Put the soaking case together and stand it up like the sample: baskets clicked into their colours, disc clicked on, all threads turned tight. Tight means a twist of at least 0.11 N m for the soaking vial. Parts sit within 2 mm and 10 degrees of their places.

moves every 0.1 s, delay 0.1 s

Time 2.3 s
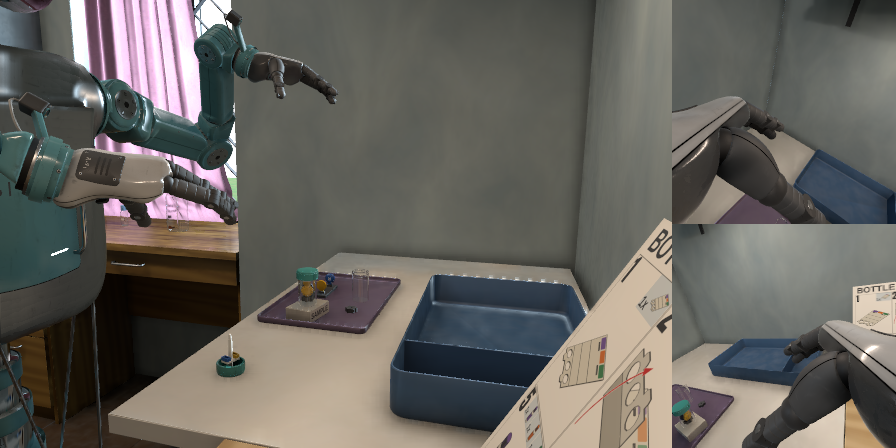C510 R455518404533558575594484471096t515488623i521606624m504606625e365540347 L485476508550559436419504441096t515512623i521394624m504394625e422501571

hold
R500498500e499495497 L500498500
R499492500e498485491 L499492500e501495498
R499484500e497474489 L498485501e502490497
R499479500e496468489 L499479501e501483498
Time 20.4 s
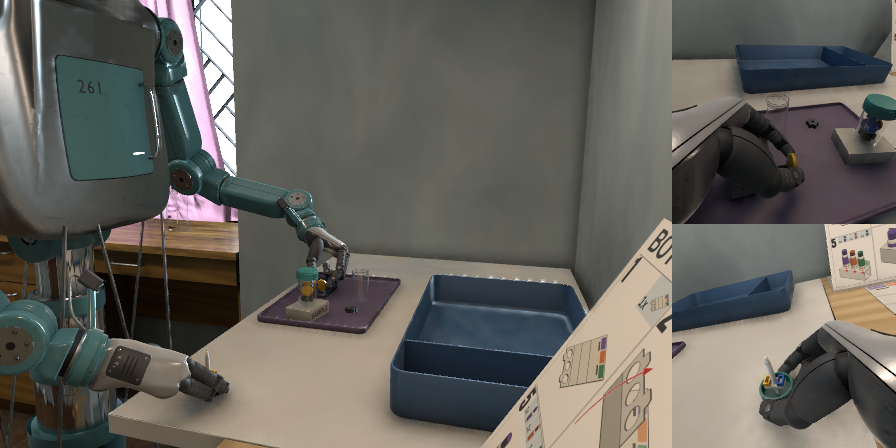C510 R457573409541558571587500450018t515523624i515570625m506543572e361504375 L492569508480571432404500528002t515466623i522442624m506457572e412517567

R502493507t502524493m500500497 L501493500i498510496m500500497
R504490521500499500500t502522494i503478494m500500497 L500487500t503492497i497506497m501500497
R505490529t502519495i503481495m500500497 L495483498t501510504i496488504m500500505
R503494520t501516496i502484496m500500497 L494489498499500500500
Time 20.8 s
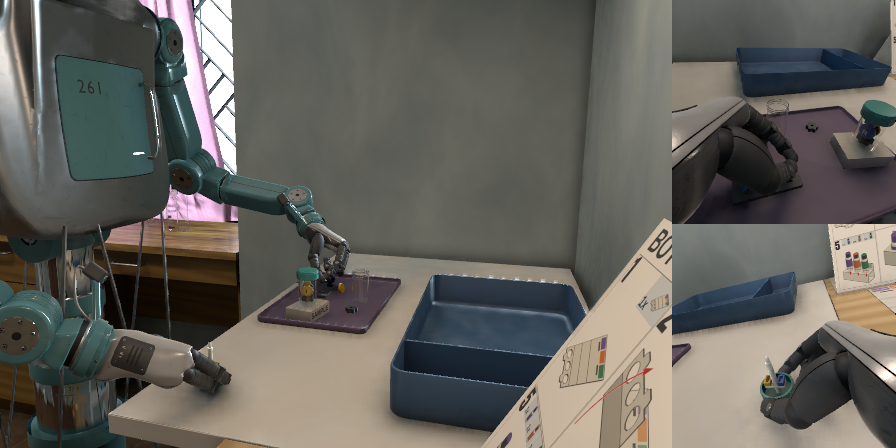C510 R458571413540558571587500450017t515524624i515569625m506544569e360505377 L492566508480571432404500528000t514458621i520450622m506457569e412516568

Rt501513497i502486497m500500497
Rt501511498i502489498m500500497 Li498496501
Rt501510498i502490498m500500497 L500500499
Rt501508499i501491498m500501498
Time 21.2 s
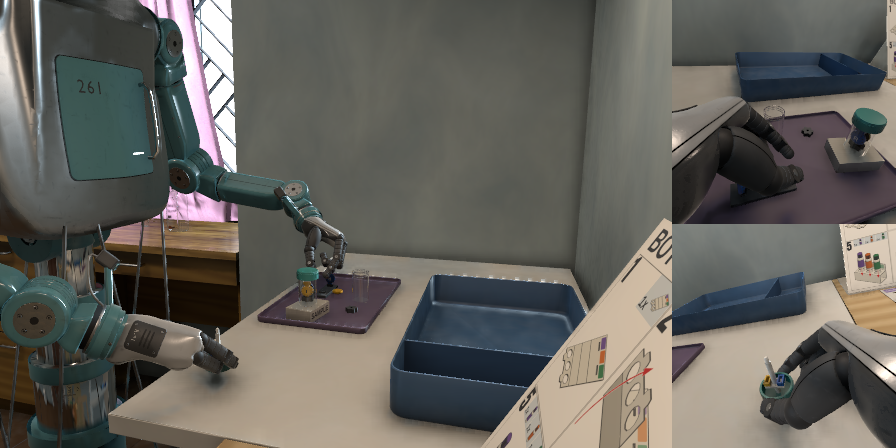C510 R459569418540558571587500451019t515523624i516570625m506544565e358507380 L491563508481570432404500528004t515467624i516439625m506457574e410516569

hold
R501500503m500501499 L501498502t500505500i500496500
R502501511t501510498 L503493507t500510500i500490500
R503502521 L505487514
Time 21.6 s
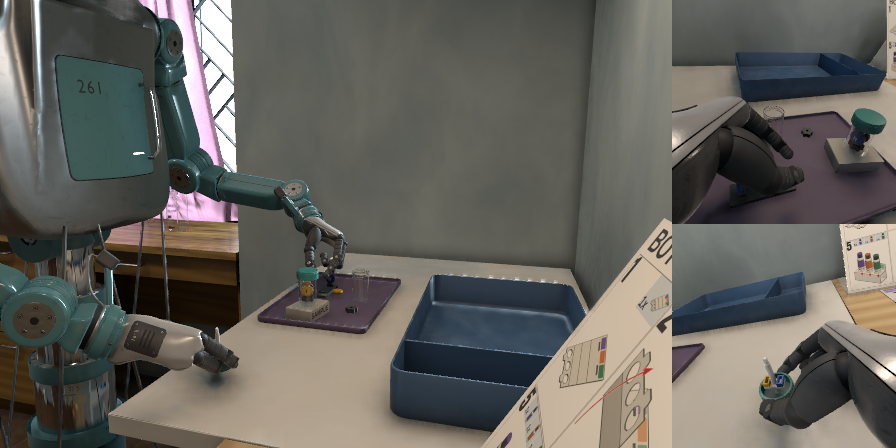C510 R459569418540558571587500451020t515522624i516570625m506545563e358508380 L491563508480570432404500528006t515468625i515438625m506457574e410516569

R505502530500500499500 L508483521
R506502536 L510483525
R506502538500499498500 L513487529500501500500
R506503538t501511498i501490498 L514492531500502500500
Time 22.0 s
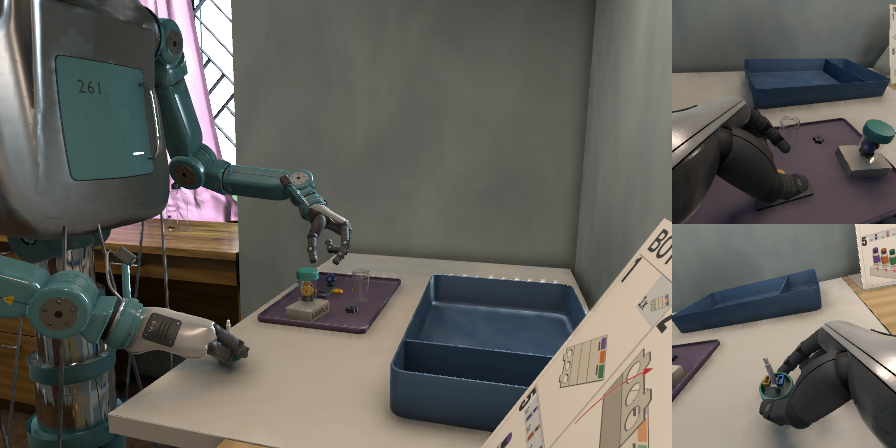C510 R461570432541557571587499451020t515522624i516570625m506545563e357515394 L495556517480570432404500528020t515477625i515429626m506457574e413512576

R507503537 L515495531500503500500
R506504532500500499500 L513496528
R503505522 L511497523501501500500
R501506511 L507499515501501500500
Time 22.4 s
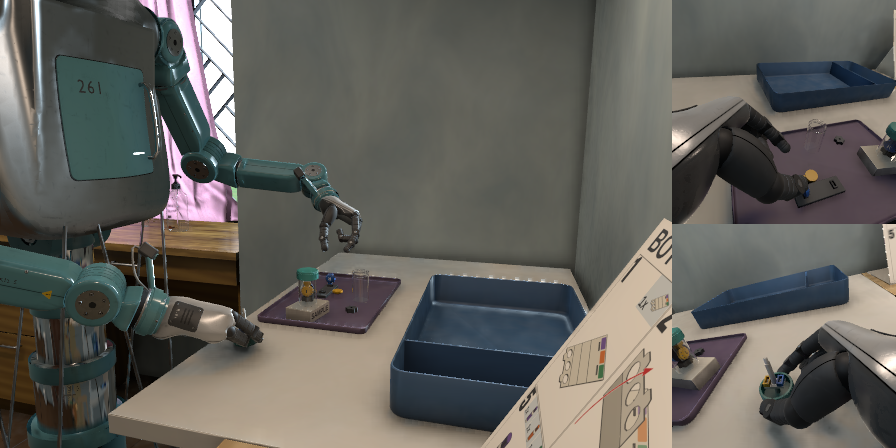C510 R464572446541556572588498452020t515523624i516570625m506545563e359520406 L500554530478570432405500531020t515477625i515429626m506457574e419509579

R500505504
R501503501
L500500500
R500501500
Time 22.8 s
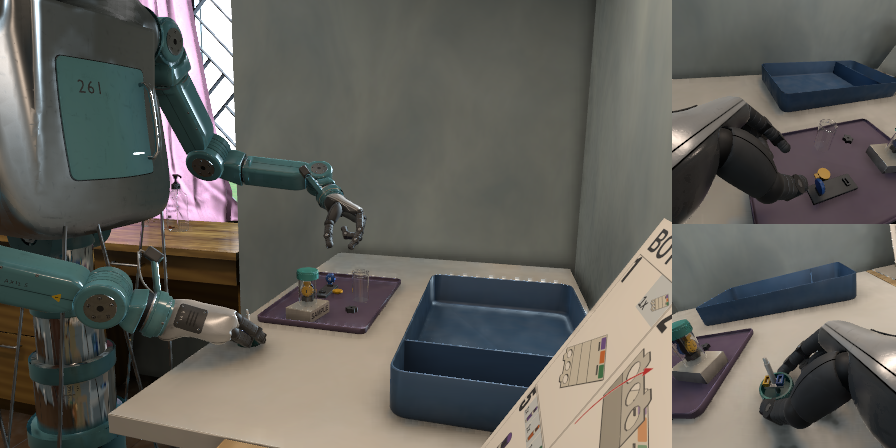C510 R464573448541556572587498452020t515523624i516570625m506545563e359520407 L502554532478571433405500531020t515477625i515429626m506457574e420509579

hold
hold
Rt501509498i501491498 L498506496
L495514491
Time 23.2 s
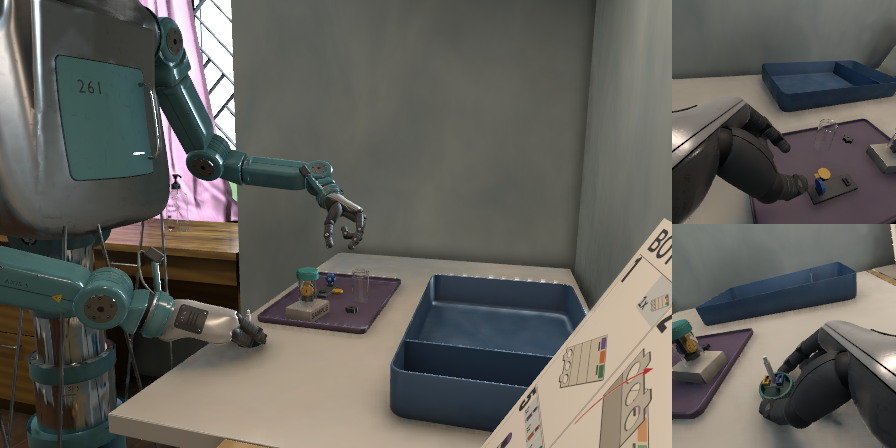C510 R464574448541556572587498452020t516523624i516570625m506545563e359520407 L502554532478571433405500531020t515477625i515429626m506457574e420509579

Rt500509498 L492522485500501500500
Rt500510498i501490498 L491526483
Rt500511498i501489498 L493523485
Rt500512498 L495516488
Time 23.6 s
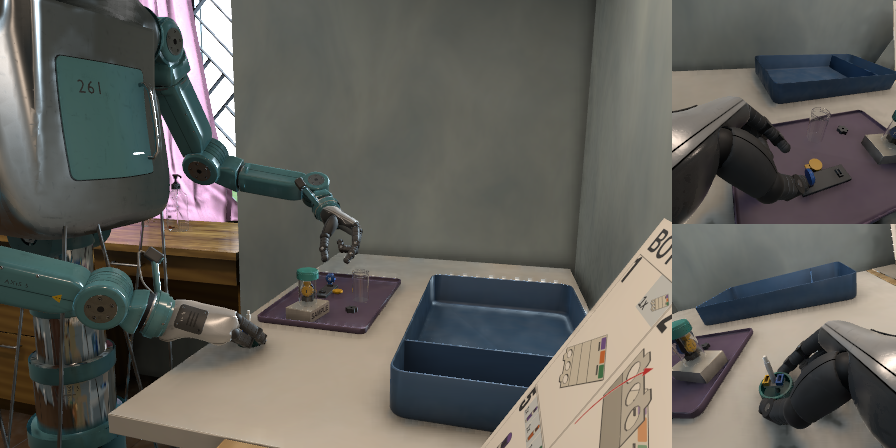C510 R464574448541556572587498452020t516523624i516570625m506545563e359520407 L499563526477571433405500532020t515477625i515429626m506457574e419512574

L496512491
Rt499511498 L497510492500500500500
Rt499509498i501490498 L498508493
Rt499507498i501492498 L499506495
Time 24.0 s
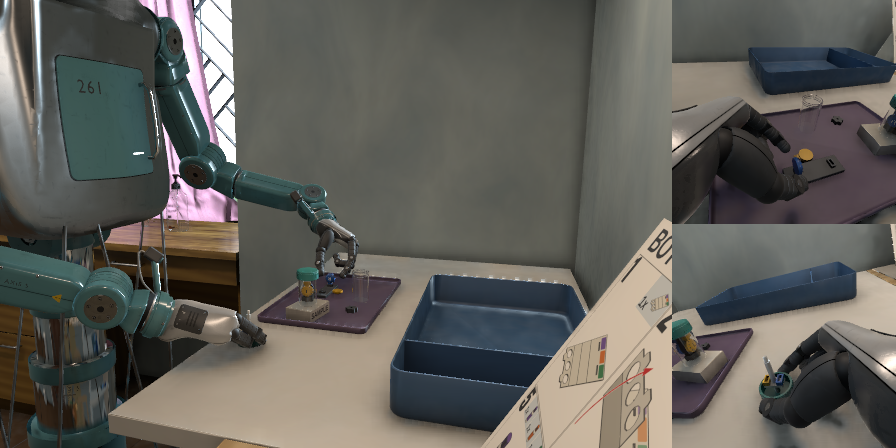C510 R464574448541556572587498452020t516523624i515570625m506545563e359520407 L497568522477571433405500532020t515477625i515429626m506457574e418514571

Rt500506499i501493499
Ri501494499
Rt500509498i501491498
Rt500510498i501490498
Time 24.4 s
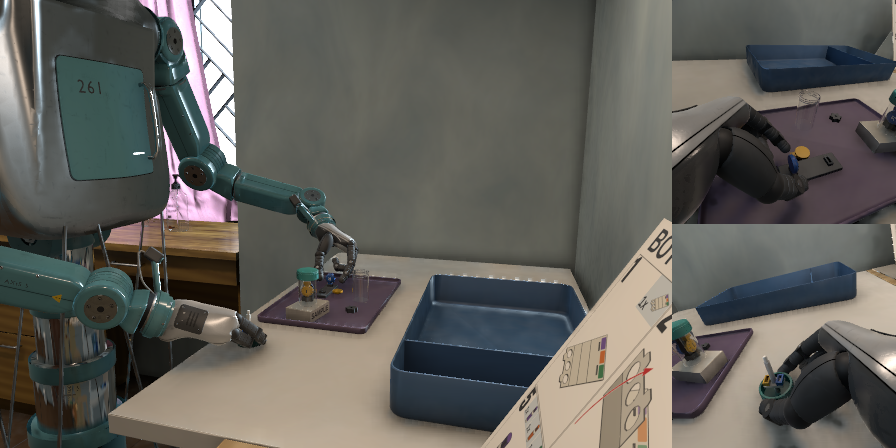C510 R464574448541556572587498452020t516523624i515570625m506545563e359520407 L497569521477571433405500532020t515477625i515429626m506457574e418514570

Rt500511498i501489497 L500500500
Rt499512498i501488497 Lt500494500i499505500
hold
Rt499513497i501488497 Lt500494500i500506500
Rt500512498 Lt500495500i500506500
Rt500511498i502489498 Lt501492498i502509498m500500499
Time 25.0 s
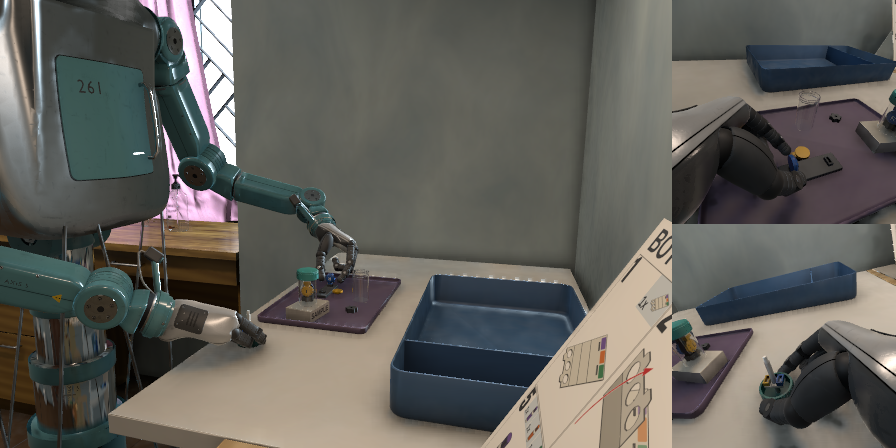C510 R464574448541556572587498452020t516523624i515570625m506545563e359520407 L497569521477571433405500532012t515472625i515433626m506457574e418514570

Lt500499500i500503500m500499500
Rt500510498i502490498 Lt501495498i501507498
Lt501488496i501513496m500500497
Rt499509498i500491498 Lt501484495i502517494
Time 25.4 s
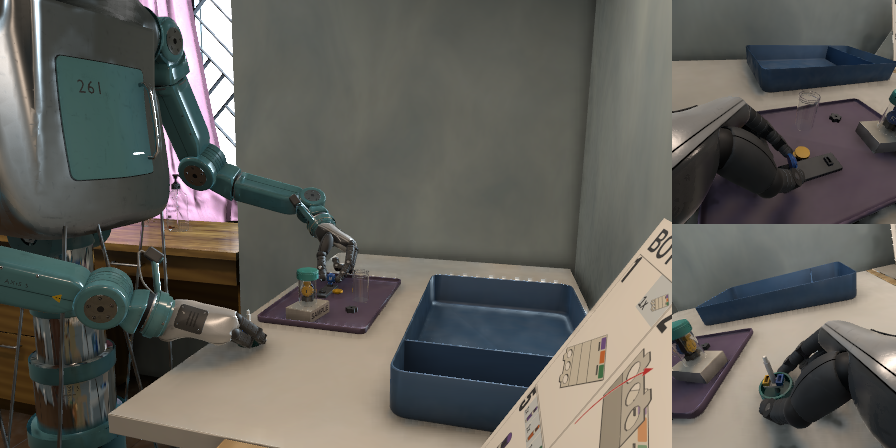C510 R464574448541556572587498452020t516523624i516570625m506545563e359520407 L497569521477571433405500532008t515469624i516437625m506456574e418514570

Lt501486496i502515495
Lm500500497
Lm500500497
Li502513496m500500497
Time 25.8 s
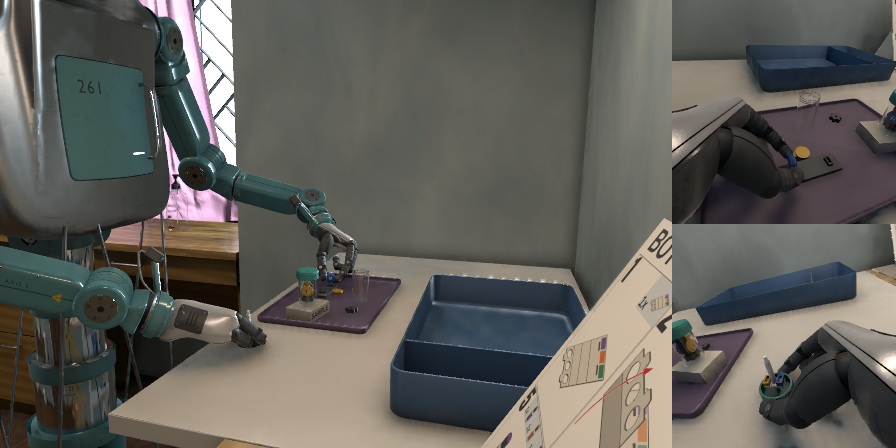C510 R464574448541556572587498452020t516523624i515570625m506545563e359520407 L497569521477571433405500532006t515468624i515438625m506456569e418514570

Lt501488497m500500497
Lt501489497i502512496m500500497
Lt501490497i502511497m500500497
L500498500i502510497m500500497
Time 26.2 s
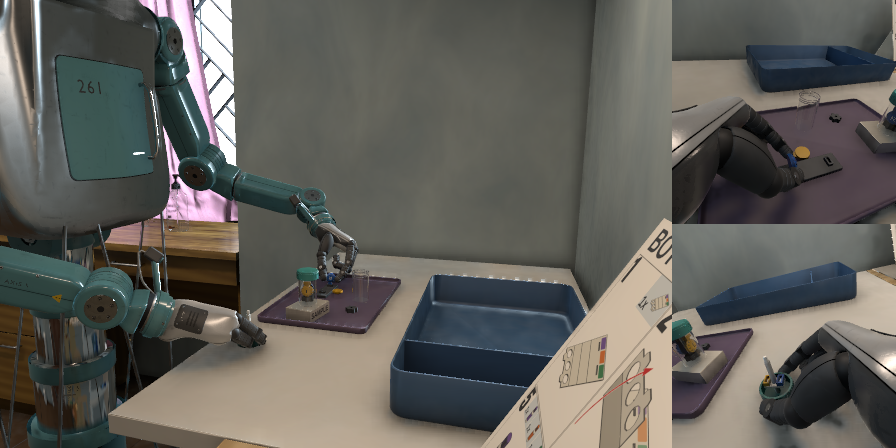C510 R464574448541556572587498452020t515523624i515570625m506545563e359520407 L497569521477571433405500532007t515469624i515438625m506456566e418514570

L500495500t501491497
L500489500t501492498i501510497m500499498
L497484498
L486481490t501490498i501511497
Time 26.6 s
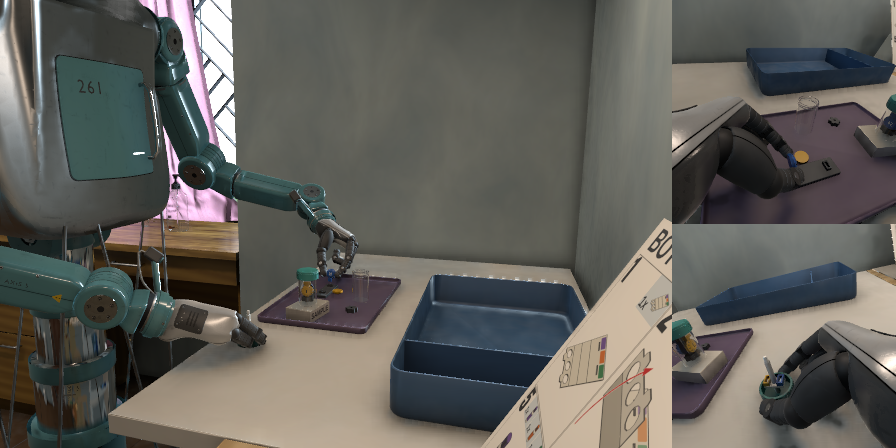C510 R464574448541556572587498452020t515523624i515570625m506545563e359520407 L496565521477571433405500532007t515469624i515438625m506455563e417513572

L473480480501500500500t501489497
L464482472502500500500
L462486467502499499500t501491497i501510497
L467491461502499499500t501492498i501508498
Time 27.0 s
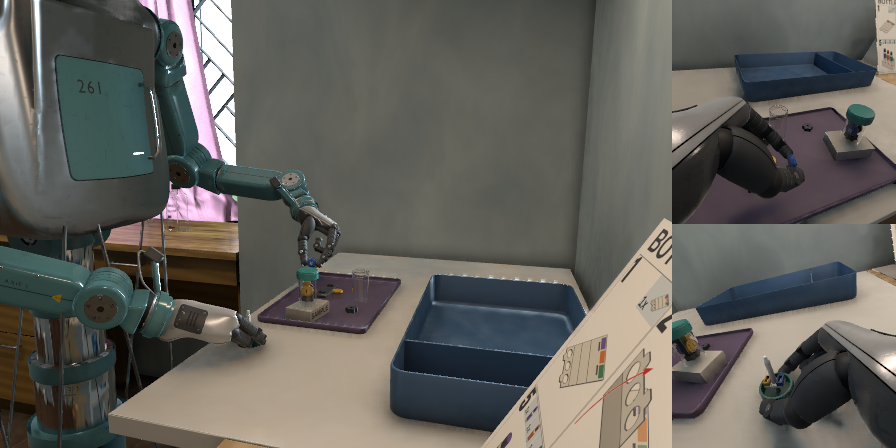C510 R464574448541556572587498452020t515523624i515570625m506545563e359520407 L485558512478573435405499532007t515469624i515438625m506455563e408513575

L473493455502500500500t501494499i501507498e479510479
L477494452502500500500
L478495451502499499500
L478495451503499499500t500494498i501506498
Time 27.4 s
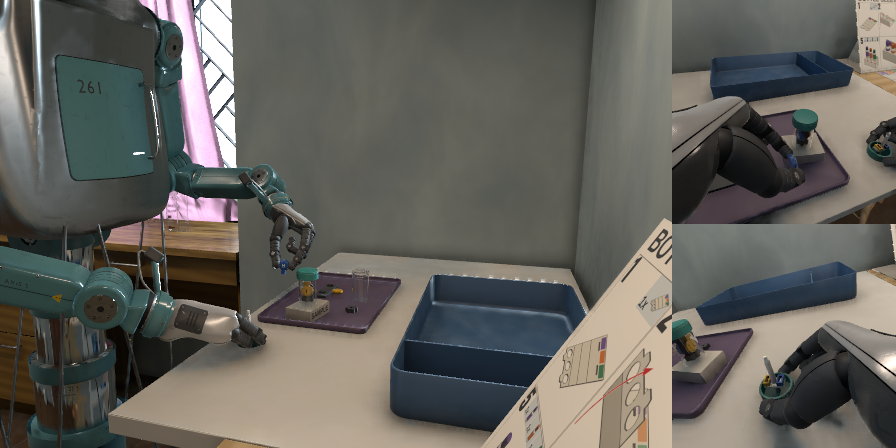C510 R464574448541556572587498452020t515523624i515570625m506545563e359520407 L472555491479575437405500531008t515469624i515438625m506455563e396518564

L479494451t500495499i501504499m500500501e491508471
L480494451503500500500t500496499m500500502e500505480
L481496451503500499500t501494499i501506499m500501503e506505483
L488498449503499499500t501493498i501507498m500500501e514506479
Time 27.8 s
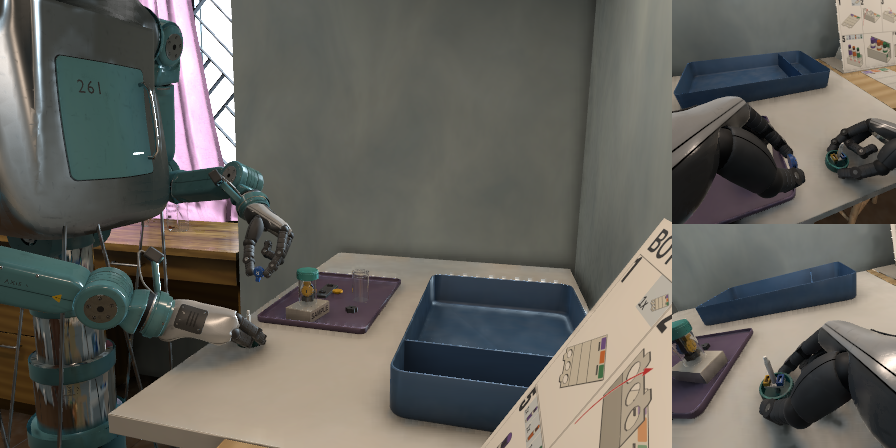C510 R464574448541556572587498452020t515523624i515570625m506545563e359520407 L465553473480577440405499530008t515469624i516437625m506455564e394520556

Rt498509498i502490498 L496501448e523506475
L503506451502500499500e531504475
L506511458502500499500t500495499i500506499e532502479
Rt498511498 L505513475t501492498i501508498e524500489
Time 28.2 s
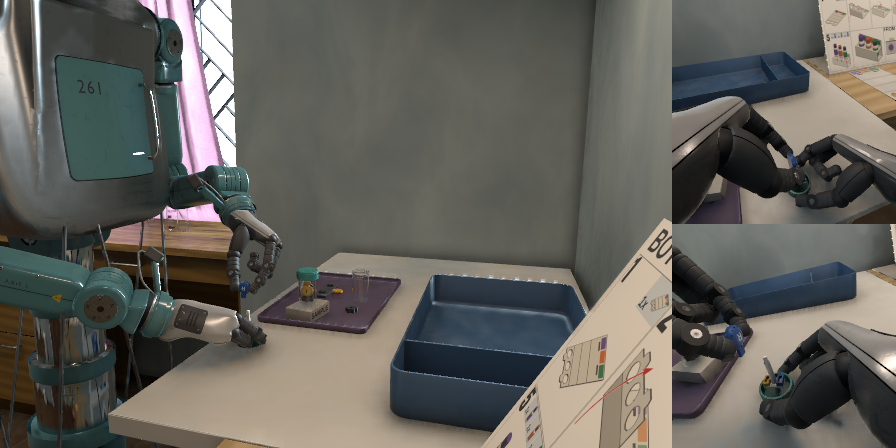C510 R464574448541556572587498452020t515522624i515570625m506545563e359520407 L464556450482580443404499529008t516469624i516437625m506455565e406522544

Ri501489498 L502513491t501491498i501509498m500500499e512499498
Rt498512498 L500509500t500493498i501508498e504499502
Rt498511498i501488497 Lt500494499i501506498e501500502
Rt499510498i502489497 Lt500496499i501505498m500500501
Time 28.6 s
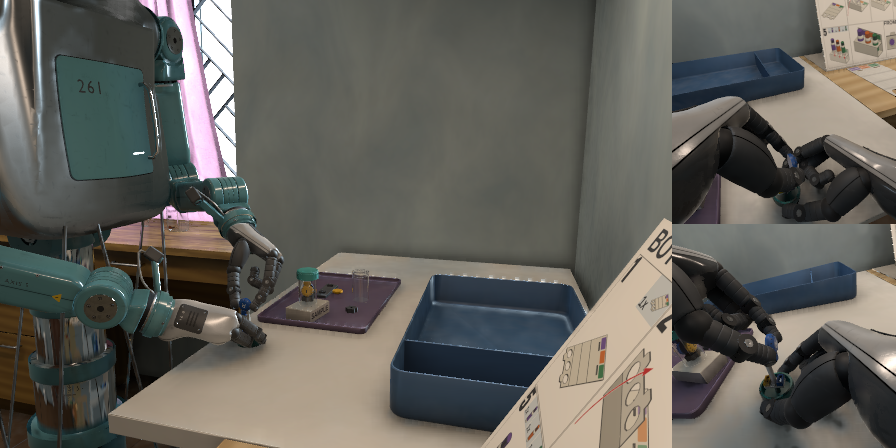C510 R464573448541556572587498452020t515523624i515570625m506545563e359520407 L464559448482580443404499529007t515469624i515438626m506455564e409522544

Rt498508498i501490498 Lt500497499i500504499m500501502
Rt498508499i501492499 Lt500497499i500503499m500501503
Rt499509498i501491498 L501503500501501502500t501493498i501507498e509499503
Rt499510498i502489498 L503509501501504504500t500492498i501508498m500499500e523496508
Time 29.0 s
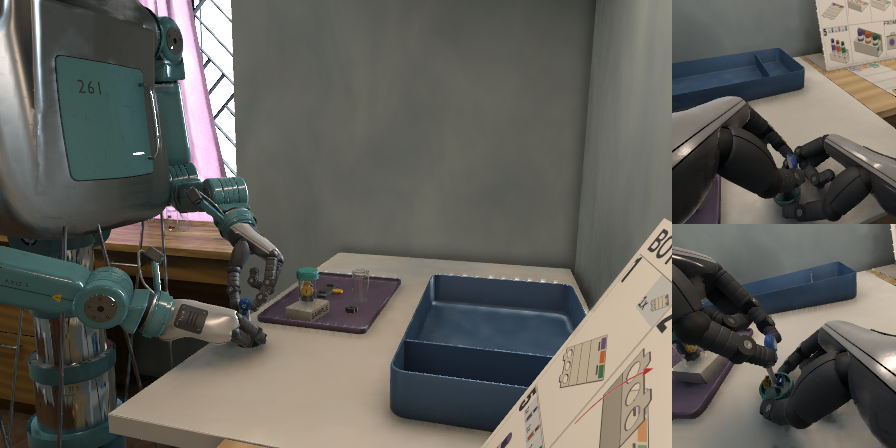C510 R464573448541556572587498452020t515523624i515570626m506545563e359520407 L464559448482580443404499529008t515470624i515437625m506456566e409522544

Rt498509498i501490498 L505512501502505507500t501491498i502509498m500499498e530495507
Rt499508498i501492498 L505511501504503510500t501489497i502511497e526495500
Rt498508499 L503508500505501510500m500499498
Rt499507499 L502507500503500506500t501491498i501509497
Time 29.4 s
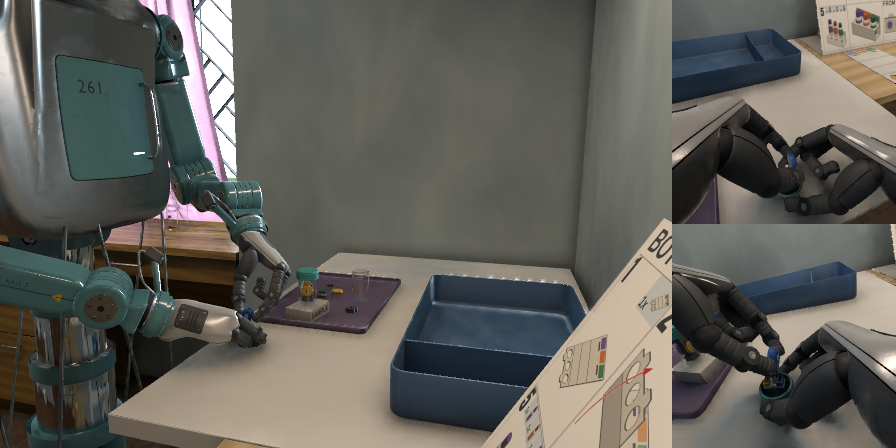C510 R464573448541556572587498452020t515523624i516570625m506545563e359520407 L465564448469580448407485533007t515469624i516438626m507455564e421520545

Rt499510498i501490498 L501506500501500503500t501493499i501508498m500500498
Rt499512497i501488497 L501505501m500500499
L500503500t500494498i500506498
L500501499t500495499i500505499m500500502
